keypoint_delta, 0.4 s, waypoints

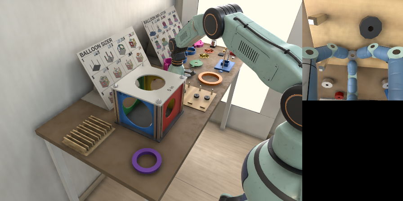R 130 685 1016, 1 100 0, -82 1 -57, 18, tips 0 -17 133, 15 8 133, -15 8 133. Base. Camera 690, 0 60 80, 100 0 0

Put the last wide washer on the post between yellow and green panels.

R500502500486500490514499510t500502499i495497498m504498498 B500500500
